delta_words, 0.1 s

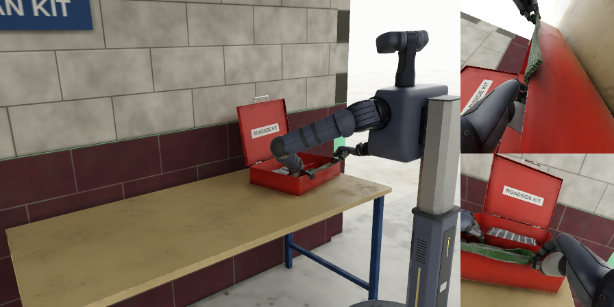R 546 587 1957, -60 79 14, -46 -48 75, 0, tips 16 44 125, 16 59 126, 7 45 63, -10 43 56, -22 42 51. L 303 650 1889, -29 82 50, -55 29 -78, 27, tips 15 -18 124, 15 -77 126, 7 -44 74, -10 -40 66, -21 -39 60. Base. Camera 697, -1 25 97, 100 4 0

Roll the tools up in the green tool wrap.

R right 0 open 1t500519492i503481493m500500501r500500500l500500500 L down 7 away 1 tipaway 0 open 1t500500500i500500500m499500500r500500500l500500500 B500500500
